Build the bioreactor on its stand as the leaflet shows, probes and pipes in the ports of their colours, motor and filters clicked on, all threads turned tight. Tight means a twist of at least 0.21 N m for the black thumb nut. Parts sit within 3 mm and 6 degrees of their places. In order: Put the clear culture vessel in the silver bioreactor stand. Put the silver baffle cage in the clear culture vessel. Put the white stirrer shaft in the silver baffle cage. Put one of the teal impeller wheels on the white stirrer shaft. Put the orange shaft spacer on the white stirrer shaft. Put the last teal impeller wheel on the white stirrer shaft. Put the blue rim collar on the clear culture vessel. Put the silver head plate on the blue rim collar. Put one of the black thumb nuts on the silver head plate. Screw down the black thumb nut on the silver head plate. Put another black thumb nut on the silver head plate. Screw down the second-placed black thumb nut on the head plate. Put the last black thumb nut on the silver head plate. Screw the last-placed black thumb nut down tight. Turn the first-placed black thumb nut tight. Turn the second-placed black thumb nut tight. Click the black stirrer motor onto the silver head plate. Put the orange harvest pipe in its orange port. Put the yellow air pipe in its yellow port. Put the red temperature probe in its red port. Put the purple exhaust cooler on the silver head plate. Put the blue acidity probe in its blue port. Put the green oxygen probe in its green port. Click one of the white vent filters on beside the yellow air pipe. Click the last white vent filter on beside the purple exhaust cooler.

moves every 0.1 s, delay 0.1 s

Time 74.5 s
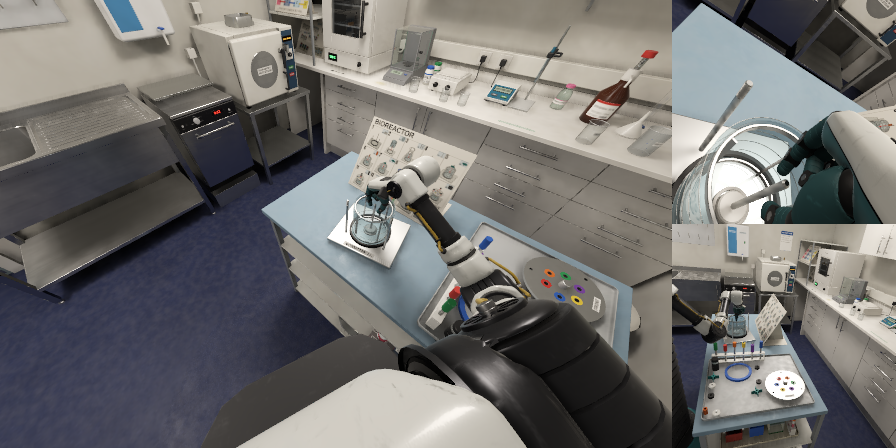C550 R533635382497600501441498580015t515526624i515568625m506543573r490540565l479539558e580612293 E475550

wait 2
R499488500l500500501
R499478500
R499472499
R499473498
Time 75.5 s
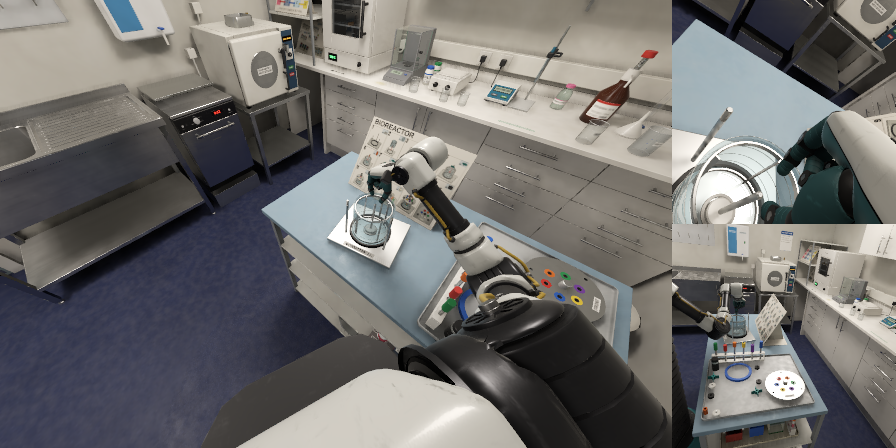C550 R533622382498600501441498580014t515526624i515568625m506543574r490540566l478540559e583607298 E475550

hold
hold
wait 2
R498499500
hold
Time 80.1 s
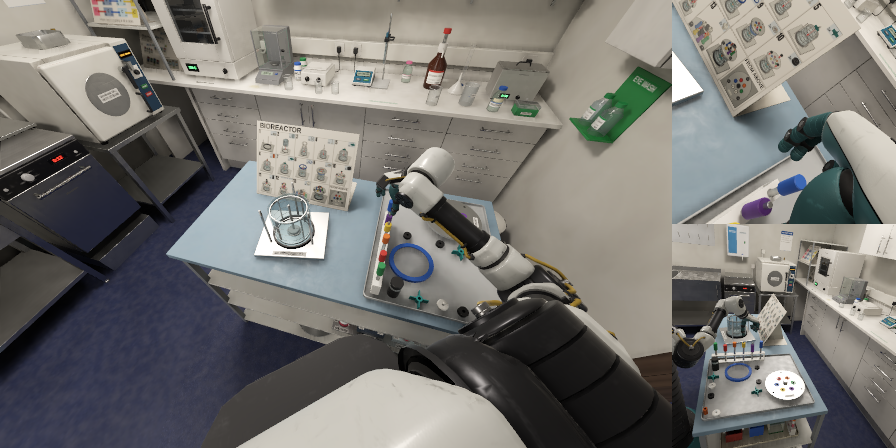C550 R541623372499600501475499597067t515507624i523590625m506589625r490540566l478540559e596601289 E475550

R523511462499536500500t500503500i500495500m500495500
R521515460499535500500t500502500i500495500m500495500
R520519458499533499500
R518523457499532500500t500499500i501500500m500499500
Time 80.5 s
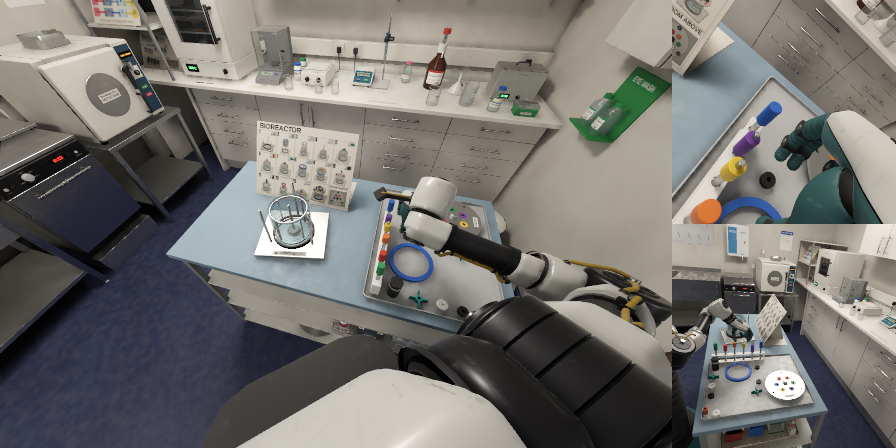C550 R551627357499600502524498597051t515514625i523579626m506579625r490540566l478540559e607590281 E475550

R517526455498531500500t500504499i500497499m500497499
R515528454498528499500t500502500i500499500m500499500
R512530454498526499500t500506500i500496500m500497500
R510531457499523499500t500501500i500501500m500501500
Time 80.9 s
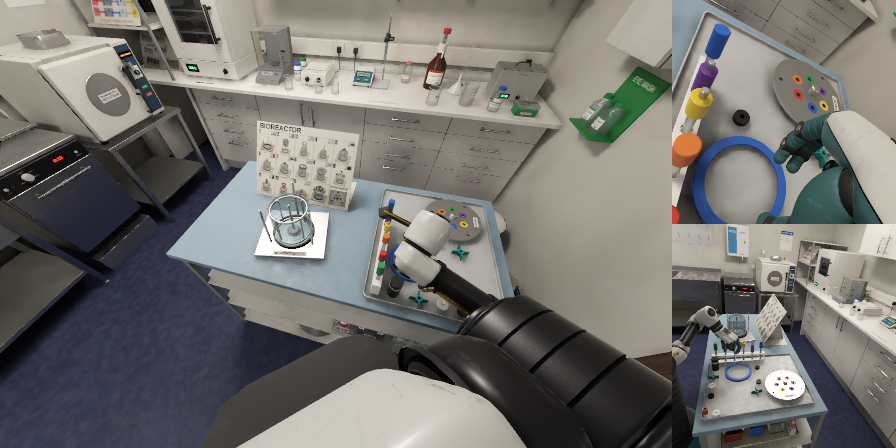C550 R559637340499600502562499578044t515517624i523576625m506576625r490540566l478540559e595613262 E475550

R508530461499520499500t500499500i500501500
R506527466499516499500m500502500
R504523472499512500500
R502518479499509500500
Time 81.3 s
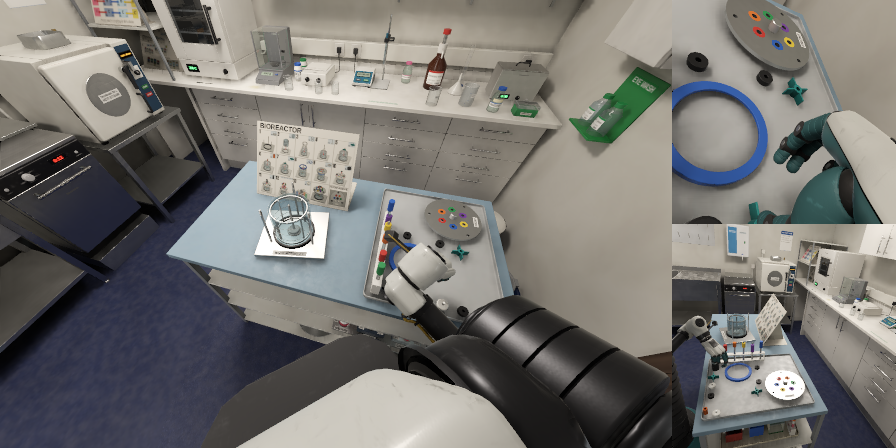C550 R563649324500600501582499558044t515517624i524577625m506576625r490540566l478540559e581622242 E475550

R501513484499507500500
R500508490500505500500
R499503496500502500500
hold
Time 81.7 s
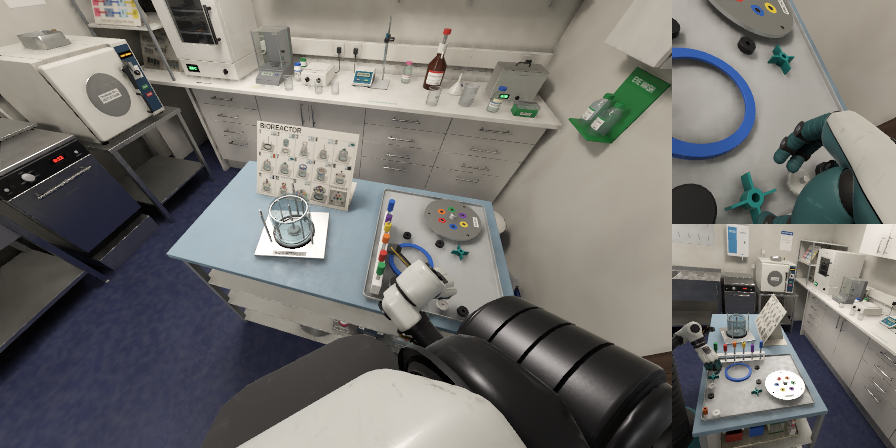C550 R564655317500600501587500549045t515517624i524577625m506577625r490540566l478540559e577623233 E475550

hold
hold
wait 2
R497499501
hold
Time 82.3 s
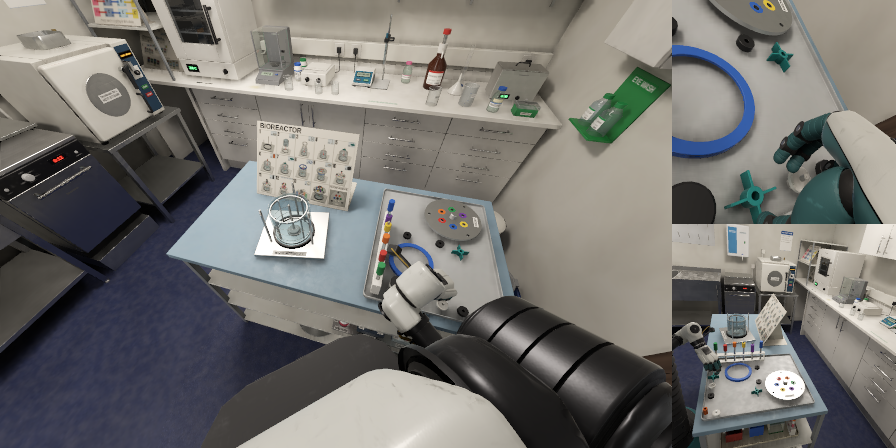C550 R564655316500600500587500549045t515517624i524577625m506577625r490540566l478540559e577623233 E475550

hold
hold
R499504501
R498509501
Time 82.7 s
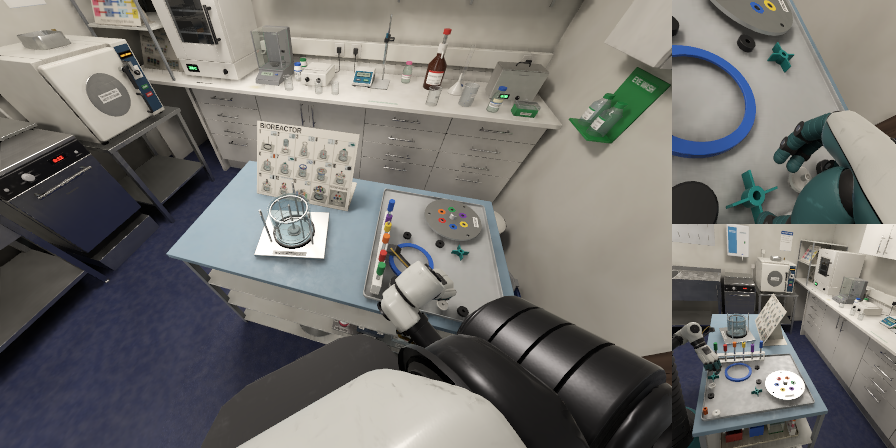C550 R564656317500600500587500549045t515517624i524577625m506577625r490540566l478540559e576623233 E475550

R498513502
R497514502
R498514501
R498512500
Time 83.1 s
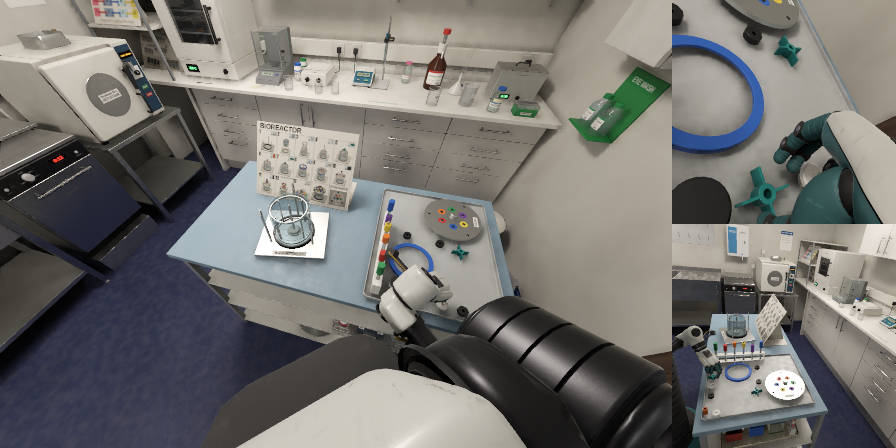C550 R564661317500600500587500549045t515517624i524577625m506577625r490540566l478540559e574624232 E475550

R499510500
R499509500
R499507501
R498505501
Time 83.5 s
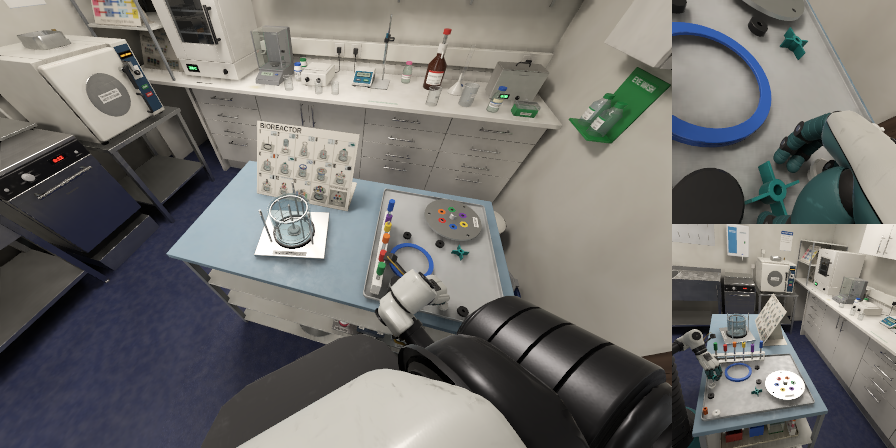C550 R564666317500600500587500549045t515517624i524577625m506577625r490540566l478540559e572624230 E475550

hold
hold
hold
Rt500506500i500495500m500495500
R499499500
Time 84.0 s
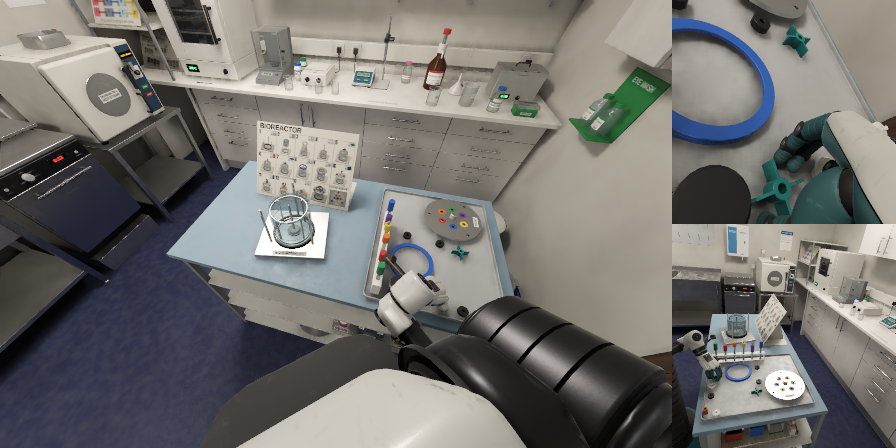C550 R564667317500600500587500549044t515517624i524576625m506577625r490540566l478540559e572624230 E475550

Ri500495500m500495500
Rt500505500i500495500m500495500
Rt500504500i500495500m500496500
Rt500504500i500495500m500495500
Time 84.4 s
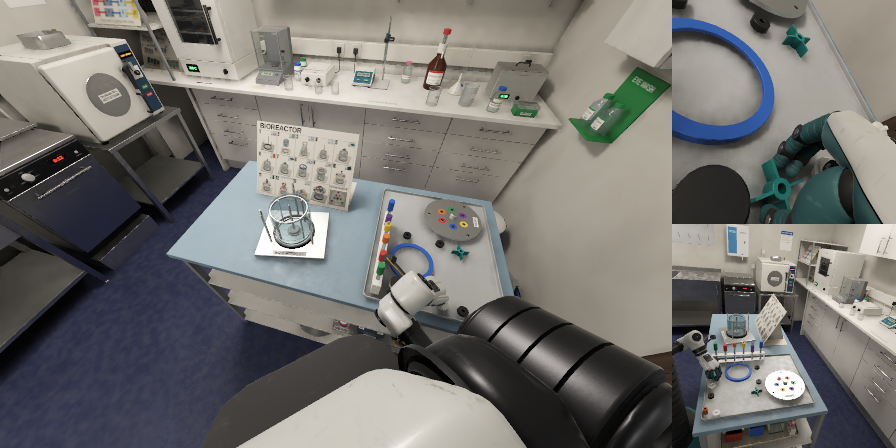C550 R564667317500600500587500549030t515524625i524569625m506569625r490540566l478540559e572624230 E475550

Rt500505500i500495500m500495500
Rt500505500i500495500m500495500
Rt500505500i500495500m500495500
Rt500502500i500499500m500499500
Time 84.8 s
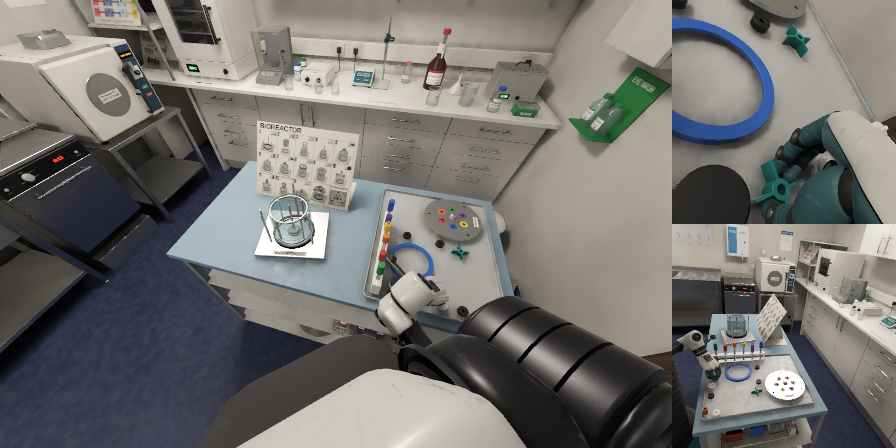C550 R564667317500600500587500549021t515528625i524564626m506564625r490540566l478540559e572624230 E475550

Rt500506498i500498499m500498499l501500499
Rt501511496i499496498m500497498r500500497l501500498
Rt501512496i499495498m500495498l501500497
Rr500500497
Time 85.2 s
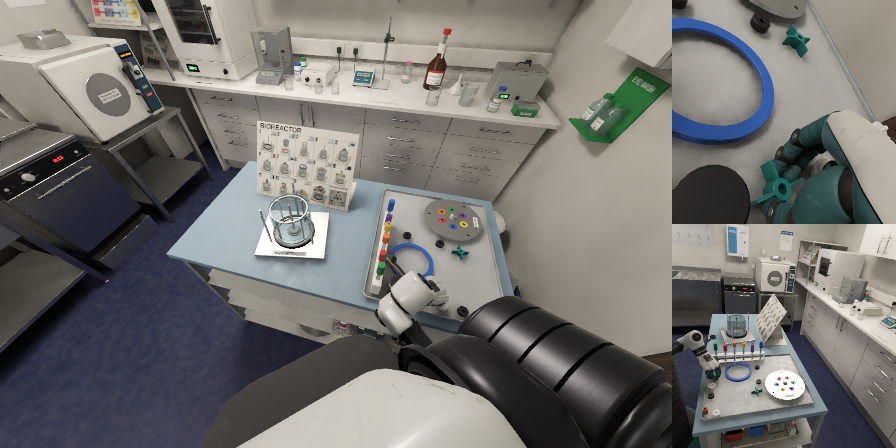C550 R564667317500600500587500549018t515530624i523563625m506564625r490540564l479540558e572624230 E475550

Ri500494499m499494498r500500497l500500498
Rr500500497l500500498
Rr500500497l500500498
hold
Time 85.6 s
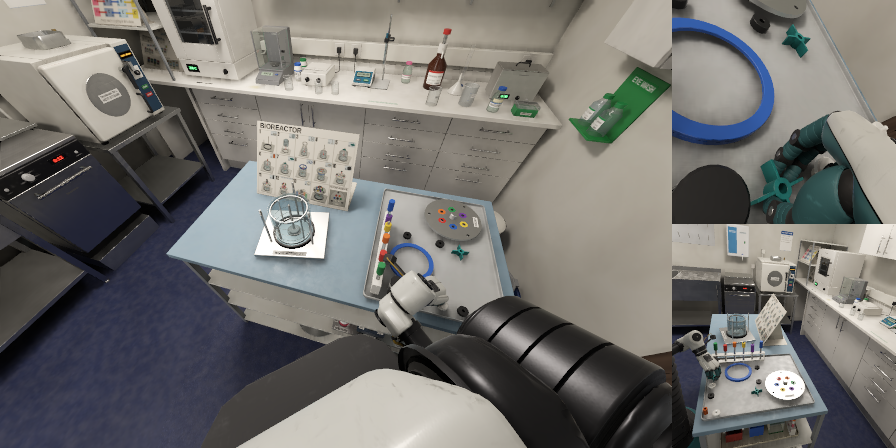C550 R564667317500600500587500549018t515530624i524562625m506564625r490540560l479540555e572624230 E475550

Rr500501497l500501498
R499497500
R499487500
R498476502r499501499l500501498
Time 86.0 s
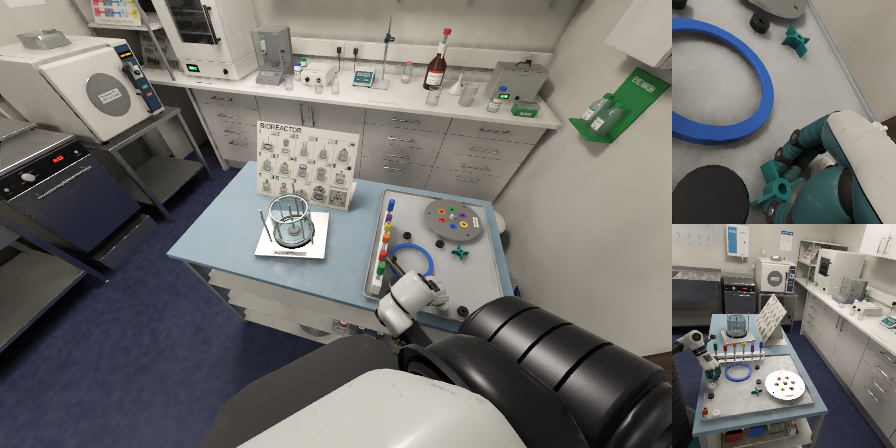C550 R564666317500600500587500549018t515530624i524562625m506564625r490541558l479541553e572624230 E475550

R495465510499497499500
R492458520499493499500
R488454532500489500500r500501499
R484454540500485500500
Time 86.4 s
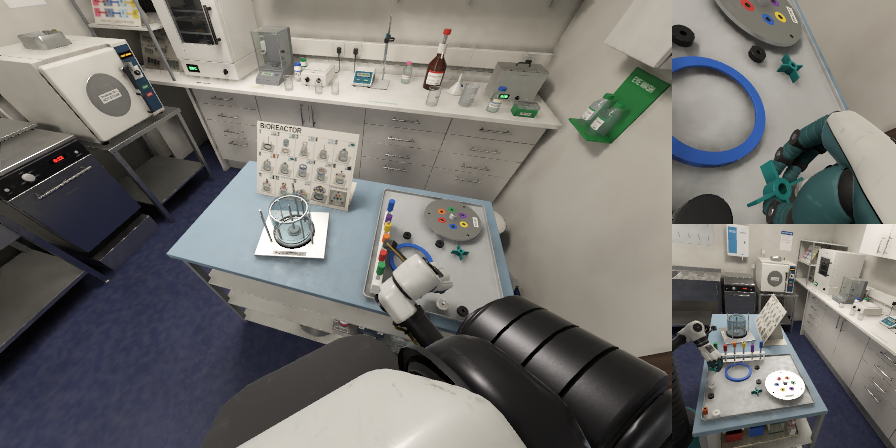C550 R562652322500600500584500554018t515530624i524562625m506564625r490542557l478542551e575625237 E475550

R481458545500483500500
R478460547499480500500
R475463547499478500500
R473466547500476500500
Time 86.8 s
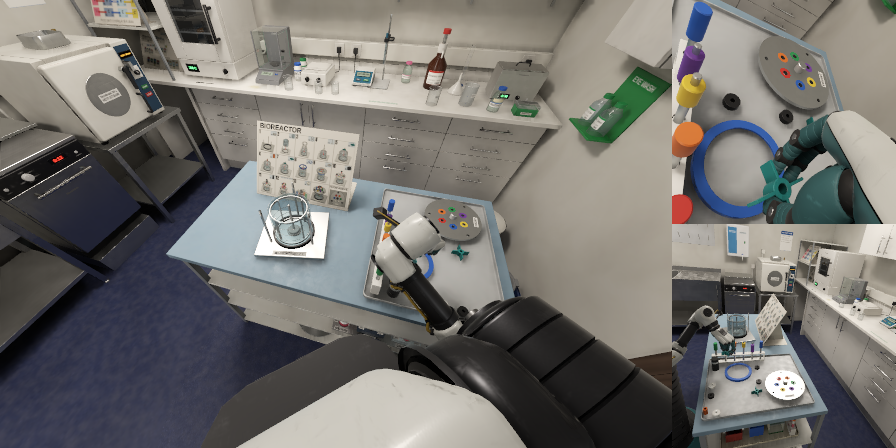C550 R555635340500600499568500574018t515530624i524562625m506564625r490542556l478542551e575627260 E475550

R469470547501473500500
R466473548501470500500
R462478548500467501500
R461484546500466501500
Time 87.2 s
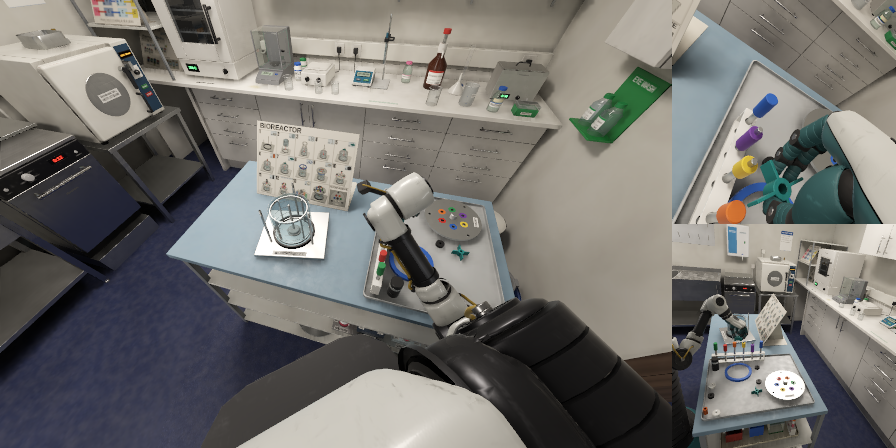C550 R543624359501600499535501594018t515530624i524562625m506564625r490542556l478542551e566626280 E475550

R461490542501467501500
R462494537501469501500
R466497530501472501500
R469499525501475501500
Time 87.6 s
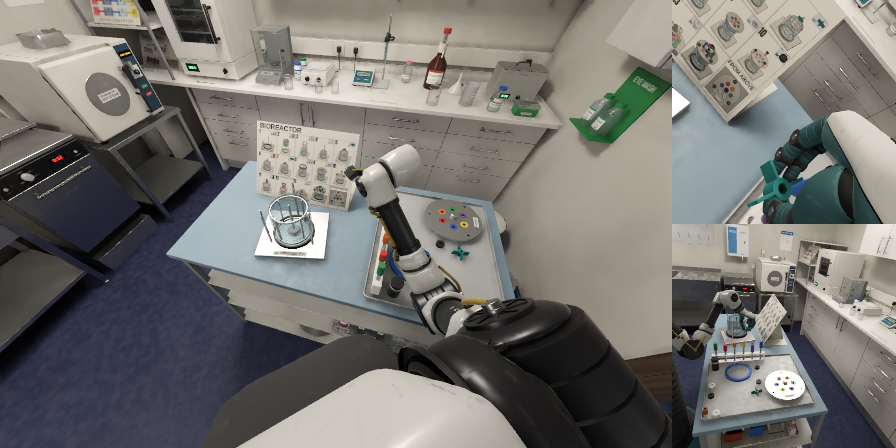C550 R528620376501600499490501600018t515530624i524562625m506564625r490542556l478542551e556623294 E475550

R474501520501479501500
R479502517501482501500
R484501512500486501500
R488500509500490500500
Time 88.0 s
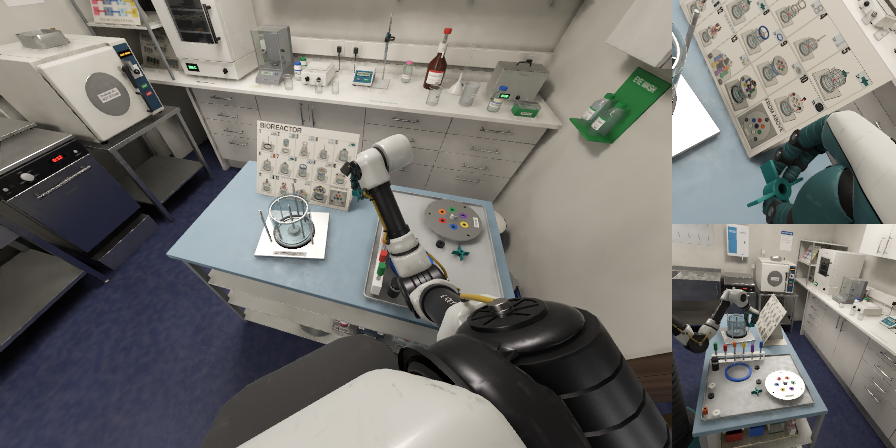C550 R519621384500600499462501593018t515530624i524562625m506564625r490542556l478542551e550619301 E475550

R493499504501495500500
hold
hold
hold
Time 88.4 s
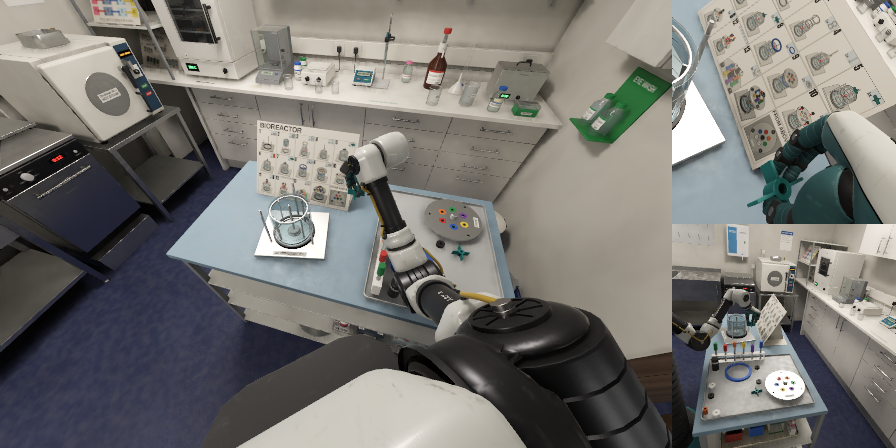C550 R516621386500600500456500590018t515530624i524562625m506564625r490542556l478542551e547618303 E475550

hold
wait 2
R500498497
hold
hold
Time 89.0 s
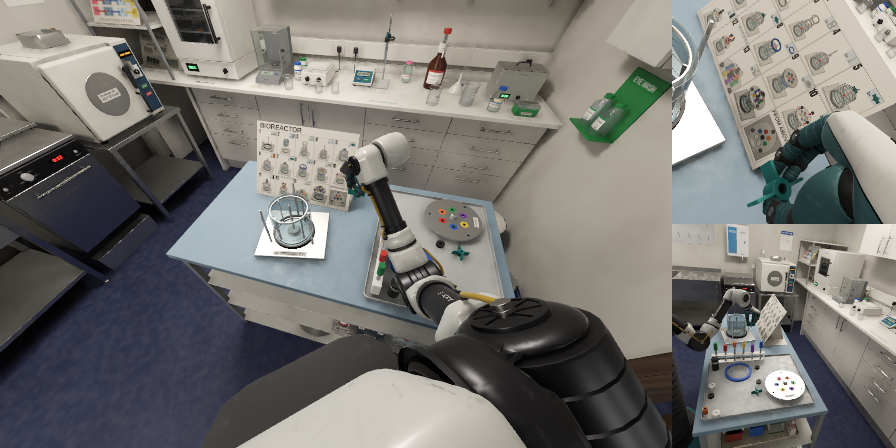C550 R517621386500600500456500590018t515530624i524562625m506564625r490542556l478542551e548618303 E475550

hold
B500500501
B500500509
B500500524
B500500541
